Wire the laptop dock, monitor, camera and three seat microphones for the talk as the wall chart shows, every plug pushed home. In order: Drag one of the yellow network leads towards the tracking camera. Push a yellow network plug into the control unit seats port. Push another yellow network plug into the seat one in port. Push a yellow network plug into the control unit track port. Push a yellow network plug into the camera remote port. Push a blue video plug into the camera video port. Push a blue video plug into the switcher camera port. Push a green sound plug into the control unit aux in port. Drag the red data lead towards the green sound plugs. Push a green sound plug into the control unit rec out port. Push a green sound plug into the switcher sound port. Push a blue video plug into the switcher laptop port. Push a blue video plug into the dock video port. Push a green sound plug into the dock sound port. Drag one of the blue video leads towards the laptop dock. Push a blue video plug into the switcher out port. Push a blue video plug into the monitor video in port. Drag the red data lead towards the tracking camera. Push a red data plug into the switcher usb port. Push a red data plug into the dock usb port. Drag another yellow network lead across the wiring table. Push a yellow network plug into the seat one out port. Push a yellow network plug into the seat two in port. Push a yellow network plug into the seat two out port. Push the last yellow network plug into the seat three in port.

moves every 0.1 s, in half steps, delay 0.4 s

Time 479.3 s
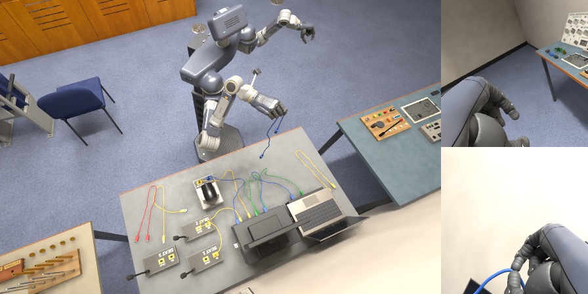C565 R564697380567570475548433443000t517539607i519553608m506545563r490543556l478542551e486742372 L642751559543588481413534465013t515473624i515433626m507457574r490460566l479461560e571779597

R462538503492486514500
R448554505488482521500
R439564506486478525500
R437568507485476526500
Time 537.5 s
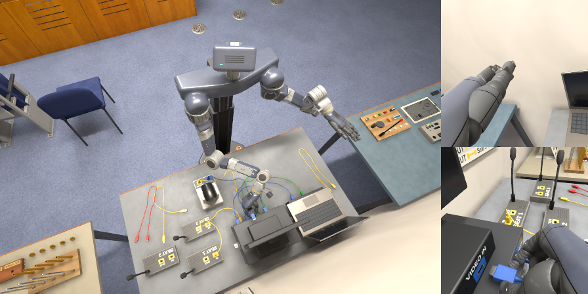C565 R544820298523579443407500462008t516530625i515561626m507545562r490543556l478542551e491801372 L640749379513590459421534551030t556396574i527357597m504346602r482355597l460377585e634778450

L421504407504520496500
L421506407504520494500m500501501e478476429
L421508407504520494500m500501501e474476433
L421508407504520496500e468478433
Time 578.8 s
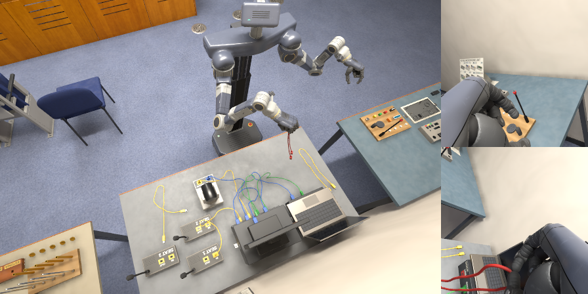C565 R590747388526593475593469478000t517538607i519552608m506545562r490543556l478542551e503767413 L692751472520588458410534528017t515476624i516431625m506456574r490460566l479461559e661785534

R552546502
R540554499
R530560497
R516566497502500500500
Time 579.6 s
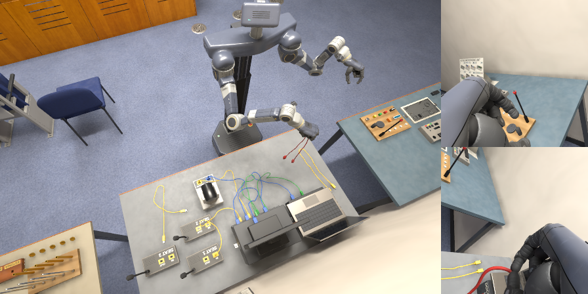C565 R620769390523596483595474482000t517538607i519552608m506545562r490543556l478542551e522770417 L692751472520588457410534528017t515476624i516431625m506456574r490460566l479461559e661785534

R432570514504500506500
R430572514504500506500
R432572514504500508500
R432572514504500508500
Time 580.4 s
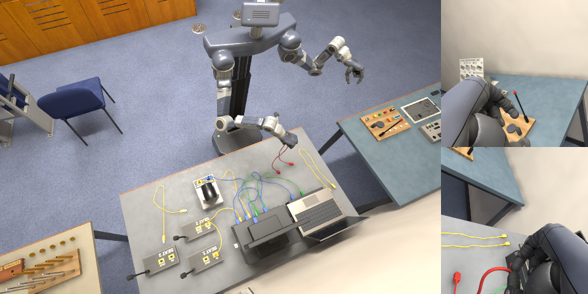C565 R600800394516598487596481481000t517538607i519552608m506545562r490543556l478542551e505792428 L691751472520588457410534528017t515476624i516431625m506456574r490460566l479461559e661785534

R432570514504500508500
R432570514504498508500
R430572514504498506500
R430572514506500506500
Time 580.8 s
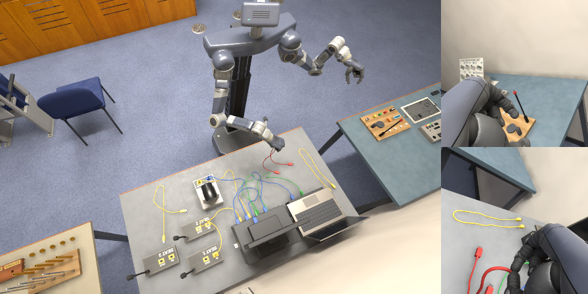C565 R585816397512599490597487481000t517538607i519552608m506545562r490543556l478542551e495802439 L691751472520588457410534528017t515476624i516431625m506456574r490460566l479461559e661785534

R430570514506500508500
R430570512504500508500
R430572512506500506500
R432572514506500506500
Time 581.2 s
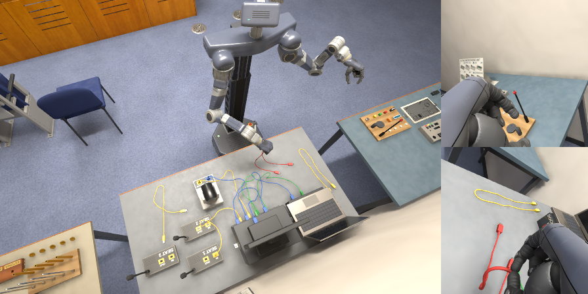C565 R571832400508600494598491481000t517538607i519552608m506545562r490543556l478542551e489810454 L691751472520588457410534528017t515476624i516431625m506456574r490460566l479461559e661785534

R436572512504500506500
R446576512504500506500
R458578509
R472568507
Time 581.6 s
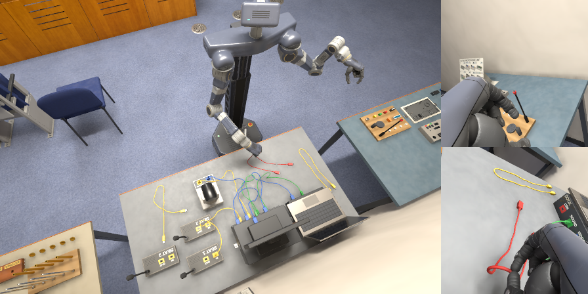C565 R556848403503600498598497481000t517538607i519552608m506545562r490543556l478542551e489814468 L691751472520588457410534528017t515476624i516431625m506456574r490460566l479461559e661785534

R482554505e500502510
R490530502
R494508500
hold
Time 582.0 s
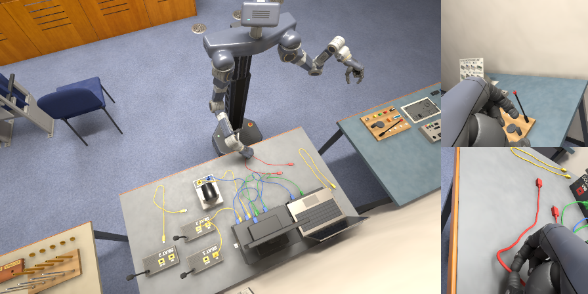C565 R545865405500600500598500480000t517538607i519552608m506545562r490543556l478542551e493817478 L691751472520588457410534528017t515476624i516431625m506456574r490460566l479461559e661785534

hold
hold
hold
hold
R500498500
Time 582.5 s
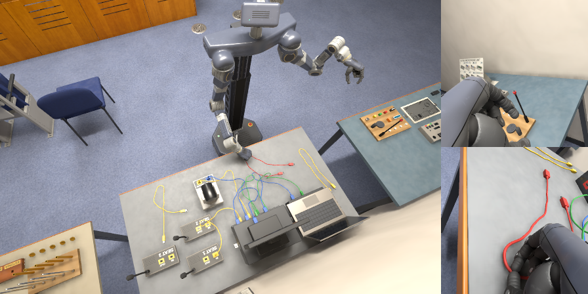C565 R544870406500600500598500481000t517538607i519552608m506545562r490543556l478542551e493817480 L691751472520588457410534528017t515476624i516431625m506456574r490460566l479461559e661785534

hold
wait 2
Ri502492495
Rt501504497i501499497m500500502r499499502l500499501
Rt500493499i499510499m500499504r500499504l501499503
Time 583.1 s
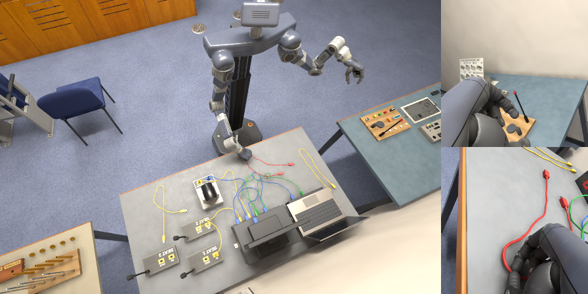C565 R544870405500600500598500481000t517538607i519552608m506545562r490543556l478542551e493817479 L691751472520588457410534528017t515476624i516431625m506456574r490460566l479461559e661785534

Rt500487500i498517500m500499510r500498509l501498508
Rt499484502i497517501m500500506r500499505l501499505
Rt499491501i498509500m500500506
Rt500497500i500503500m500500504r500500502l500500502
Rt500500499
hold
Rr500500502
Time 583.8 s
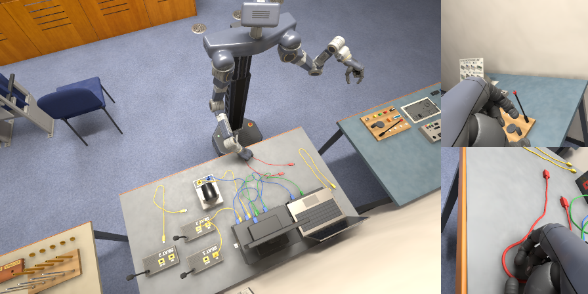C565 R544870405500600500598500481016t517525607i517569608m506544571r490541563l479540557e493817479 L691751472520588457410534528017t515476624i516431625m506456574r490460566l479461559e661785534

Rr500499501l500499501
hold
R498494502
R498470502
R498448500
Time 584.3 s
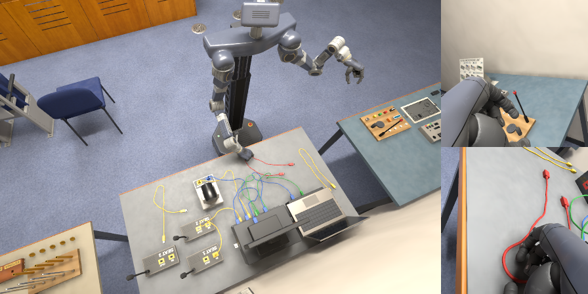C565 R544870405500600500598500481017t517524606i517570608m506544574r490541566l478539559e493817479 L691751472520588457410534528017t515476624i516431625m506456574r490460566l479461559e661785534

R498434500
R498432502
R498438502
R498450502
R498472500
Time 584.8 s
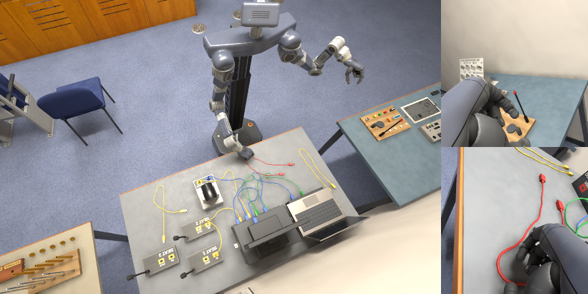C565 R544864405500600500598500480017t517524606i517570608m506544574r490540566l478539560e493817479 L691751472520588457410534528017t515476624i516431625m506456574r490460566l479461559e661785534

hold
R498500502
hold
hold
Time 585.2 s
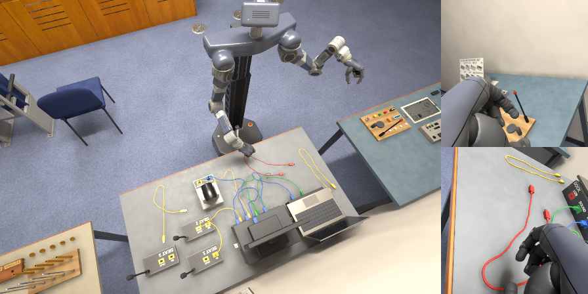C565 R544851406500600500598500481017t517524606i517570608m506544574r490540566l478539560e491816477 L691751472520588457410534528017t515476624i516431625m506456574r490460566l479461559e661785534

Rt501497505i499504507
Rt501487514i498516515
Rt502474517i498528515
Rt499470512i499527509
Rt499476503
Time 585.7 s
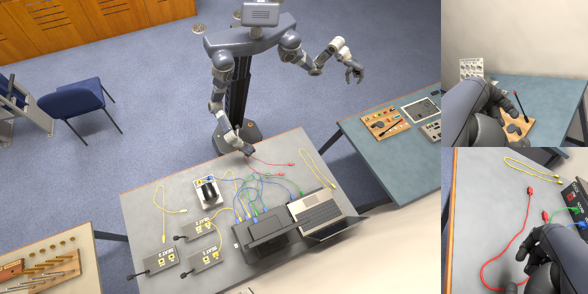C565 R544850406500600500598500481017t517524606i517570608m506544574r490540566l478539560e491816476 L691751472520588457410534528017t515476624i516431625m506456574r490460566l479461559e661785534

Rt497488499i501508499
Rt498495499
Ri500502499
hold
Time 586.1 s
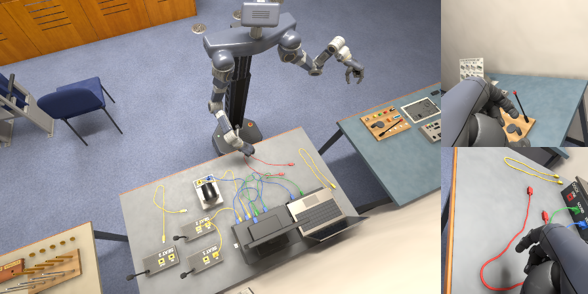C565 R544850406500600500598500481055t518500624i515598625m506544574r490540566l478539560e491816476 L691751472520588457410534528017t515476624i516431625m506456574r490460566l479461559e661785534

hold
hold
hold
hold
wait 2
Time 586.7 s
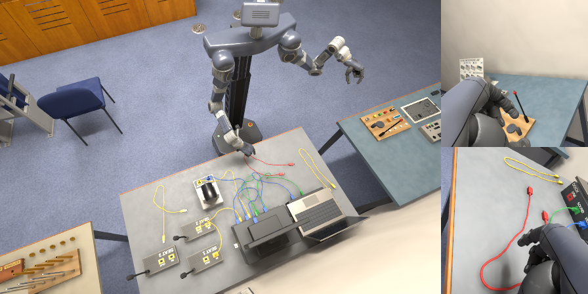C565 R544850406500600500598500481072t515488623i515605623m506544574r490540566l478539560e491816476 L691751472520588457410534528017t515476624i516431625m506456574r490460566l479461559e661785534

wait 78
R502474500t500508501i500490502
R510446500500502500500t500516501i500481502
R532424495500512500500t500515501
R556416488502522500500t500512500i500487500e478482435
R573426475510534496500t500513500i500488500
R581442465520544491500t500514500i500488500
R579458459528548485500t500512500i500488500
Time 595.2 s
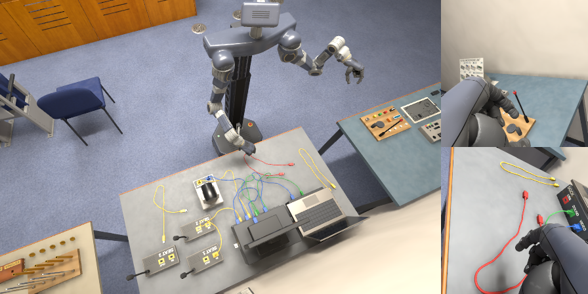C565 R546843405500600500598500479053t516499624i515591625m506544574r490540566l478539560e490816474 L691751472520588457410534528017t515476624i516431625m506456574r490460566l479461559e661785534

R573470455529548481500t500510500i500495500
R562482454527548477500t500508500i500495500
R556492454525548475500t500499500i500496500
R550504452525548473500t500504499i501490498m500500498r500500498l501501498
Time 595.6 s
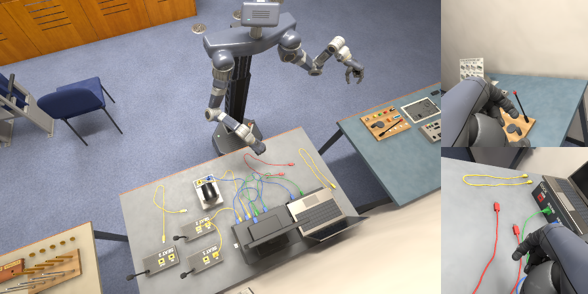C565 R563828399504599510589501454030t515515624i515576625m506544574r490540566l478539560e488811457 L691751472520588457410534528017t515476624i516431625m506456574r490460566l479461559e661785534

R544512448521546471500t500501500i500498500m500499500r500500501l501500500
R536524447517548471500t500508499i500495499m500500499r500500499l500500499
R532540447515550471500t499501500i499503501m500500501r500500501l500500501
R526564449509550478500
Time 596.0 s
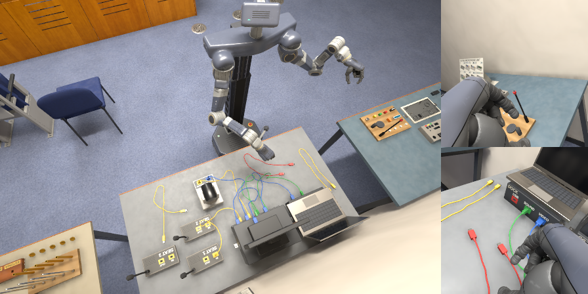C565 R578824390527593525567500426021t515521625i515570625m506544574r490540566l478539560e494807447 L691751472520588457410534528017t515476624i516431625m506456574r490460566l479461559e661785534

R522586453504548486500
R521600465502534492500e520506509
R517604481500520498500i500501500e518500497
R512586492
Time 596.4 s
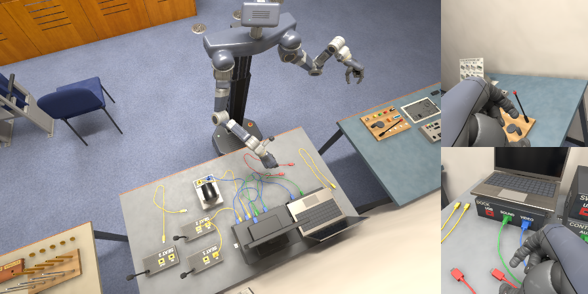C565 R588830378553582522537500407014t515526624i515567625m506543574r490540565l479539559e499808448 L691751472520588458410534528017t515476624i516431625m506456574r490460566l479461559e661785534

R508562500
R500532502
R496510502
hold
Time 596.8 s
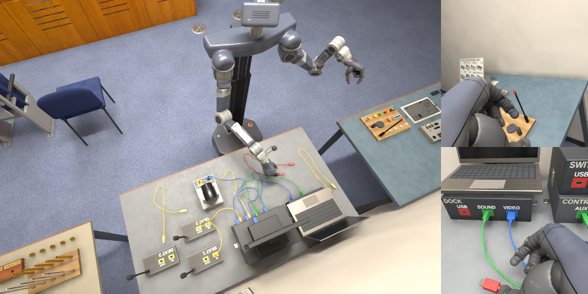C565 R594852371561579511517501401017t515524624i515569625m506543574r490540566l479539560e505809449 L692751472520588458410534528017t515476624i516431625m506456574r490460566l479461559e661785534

hold
hold
hold
R514518504500502500500
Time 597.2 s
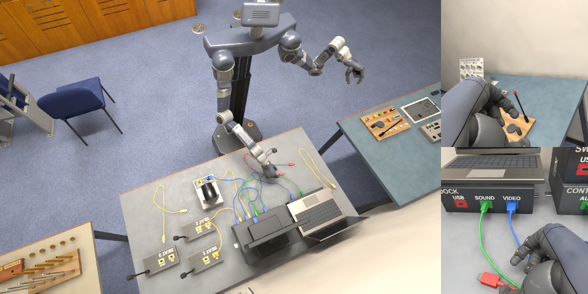C565 R595856371560579510517500401017t515524624i515569625m506543574r490540566l479539560e505809449 L692751472520588457410534528017t515476624i516431625m506456574r490460566l479461559e661785534

R528536507500504498500
R528538507
R522532505500502500500
R518526505
R512518504
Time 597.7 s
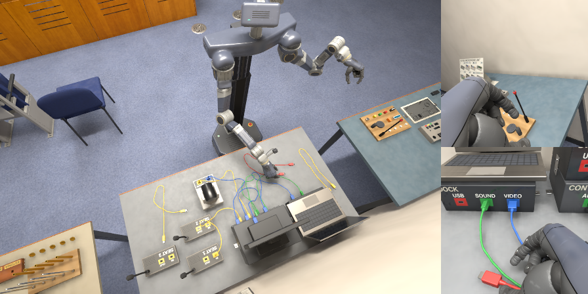C565 R597859371561579510516500401017t515524624i515569625m506543574r490540566l479539560e507808449 L691750472520588457410534528017t515476624i516431625m506456574r490460566l479461559e661785534

R504508502
R500502502
hold
hold
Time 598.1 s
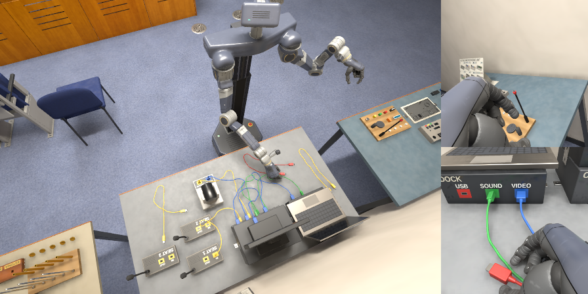C565 R602866372561579509515500401017t515524624i515569625m506543574r490540566l479539560e512807447 L692751472520588457410534528017t515476624i516431625m506456574r490460566l479461559e661785534

Rt500500501i500499500
Rt500504501i500495500
Rt500504500
Rt500506500i500495500
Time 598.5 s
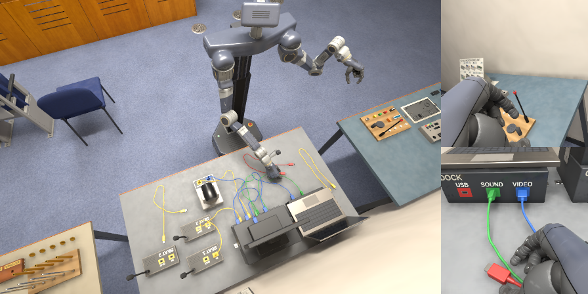C565 R603866372561579509514500401017t515525624i515569625m506543574r490540566l479539560e513806446 L691751472520588457410534528017t515476624i516431625m506456574r490460566l479461559e661785534

Rt499506500i500495500
Rt499505500i500495500
Rt499500500i500494500
Ri501494499
Ri501493500
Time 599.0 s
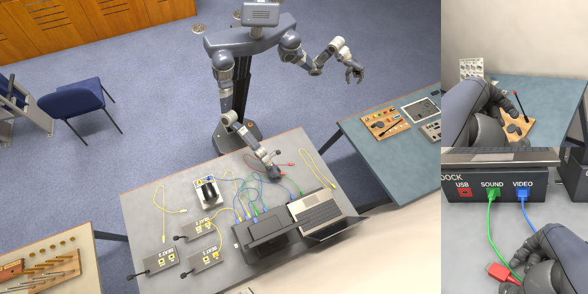C565 R603866372561579509514500401011t516528625i515565626m506543574r490540566l479539560e513806446 L692751472520588457410534528017t515476624i516431625m506456574r490460566l479461559e661785534

Ri501494500
Ri501494500
Ri501492498
Ri501492498
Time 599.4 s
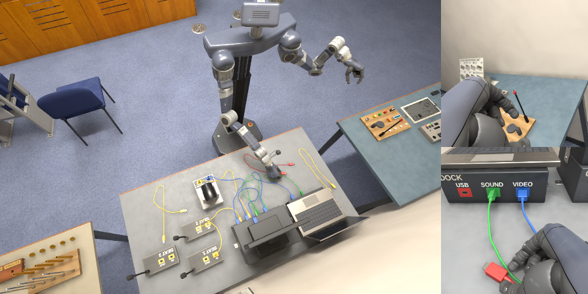C565 R603866372561579509514500401006t516530625i516559626m506543574r490540566l479539560e513806446 L692751472520588457410534528017t515476624i516431625m506456574r490460566l479461559e661785534

Ri501492498
Rt499507498i501495498
Rt500516496i502487495m500500498r500500498l500500498
Rt500521494i503483493m500500497r500500497
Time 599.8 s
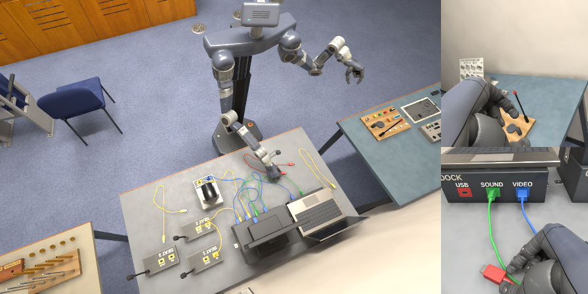C565 R603866372561579509514500401005t516529625i517554626m506543574r490540566l479539560e513806446 L692751472520588457410534528017t515476624i516431625m506456574r490460566l479461559e661785534

Rt500518495i502488495m500500497l501500497
Rt499512498i501494498m500500497r500500497
Ri501495498m500500497l500501498
Rr500501498
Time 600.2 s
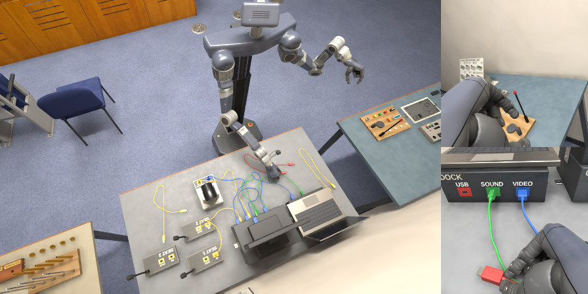C565 R603866372561579509514500401000t517531624i518546624m506544573r490540565l479539559e513806446 L692751472520588457410534528017t515476624i516431625m506456574r490460566l479461559e661785534

Rm500500499
Rt500508498i500500499m500500501r500501500
Rt500500499i498511503m500500503r500500502l500500502
Rt500493499i497525504m500500505r500499505
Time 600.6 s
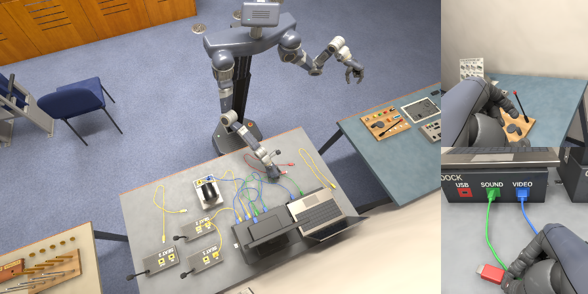C565 R603866372561579509514500401000t515535625i518543623m506544569r490540562l479540556e513806446 L691750472520588457410534528017t515476624i516431625m506456574r490460566l479461559e661785534

Rt500491499i497526503
Rt500490500i498523499m500500503r500500502l500500502
Rt500495500i498520498r500500501
Ri498516498
Ri499512500l501499501
Ri499508501
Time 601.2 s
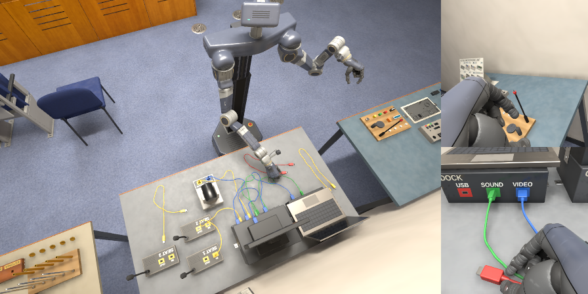C565 R603866372561579509515500401006t515529624i516556625m506543573r490540565l478540557e513806446 L691751472520588457410534528017t515476624i516431625m506456574r490460566l479461559e661785534

hold
R492492498i499503502
R486478498i499502502
R482464497i499497501
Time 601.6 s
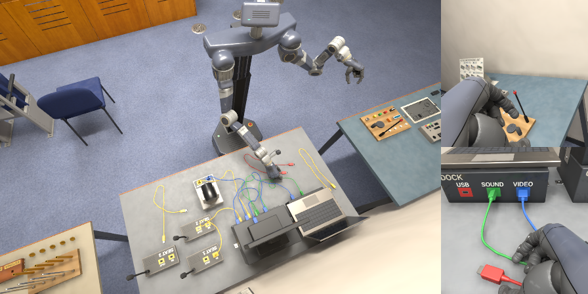C565 R603866372561579509515500401020t515524624i515574623m506543574r490540566l478540559e513806446 L692751472520588457410534528017t515476624i516431625m506456574r490460566l479461559e661785534

R478458499i500493500
R480460499i501493500
R482468501i501495500
R488478498
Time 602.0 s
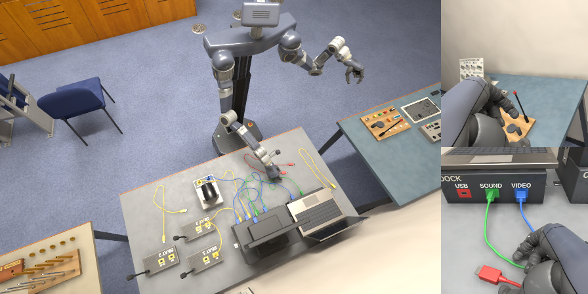C565 R602864372561579509515500401022t515524624i514578625m506543574r490540566l479539559e512807447 L692751472520588457410534528017t515476624i516431625m506456574r490460566l479461559e661785534

R494490500i500498500
hold
hold
R500502502
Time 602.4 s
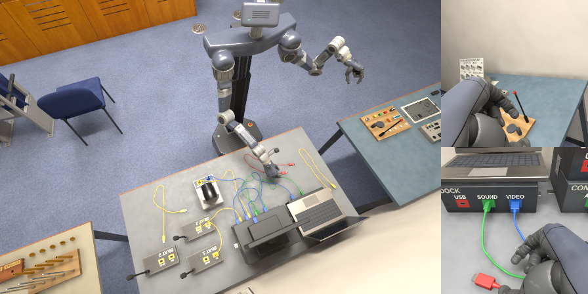C565 R598857371561579509514500401018t515524624i515571625m506543574r490540566l479539559e508809449 L691750472520588457410534528017t515476624i516431625m506456574r490460566l479461559e661785534

R516518509498504500500
R535534515498506500500
R539538517500506498500
R532532511500506498500
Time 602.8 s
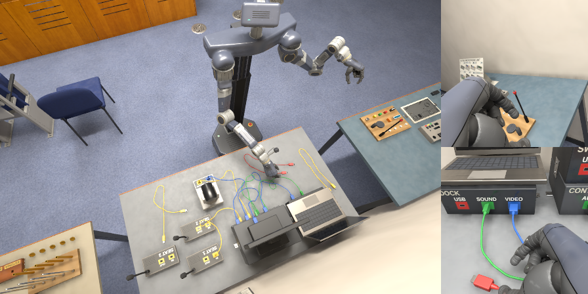C565 R597855371561579509514500401017t515524624i515569625m506543574r490540566l479539559e508809449 L692751472520588457410534528017t515476624i516431625m506456574r490460566l479461559e661785534

R522526507
R514520506
R506510504
hold
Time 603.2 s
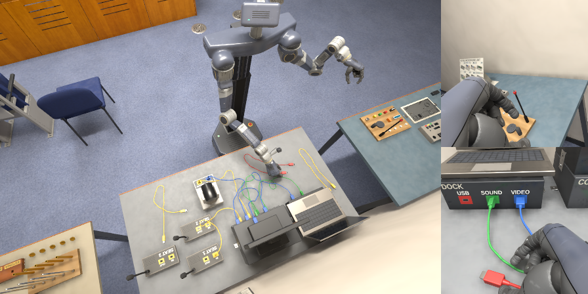C565 R603862373562579507511500401017t515524624i515569625m506543574r490540566l479539559e512808450 L691751472520588457410534528017t515476624i516431625m506456574r490460566l479461559e661785534

hold
Rt500503500i500497500
Rt500504500i500496500
Ri500496500
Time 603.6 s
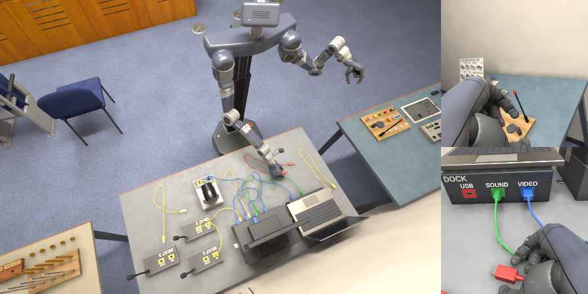C565 R607866374562578506510500400017t515524624i515569625m506543574r490540566l479539559e516807449 L692751472520588457410534528017t515476624i516431625m506456574r490460566l479461559e661785534

Rt499504500i500496500
Rt499504500i500496500
Rt499504500i500496500
Rt500504500i500496500
Rt500504500i501495500
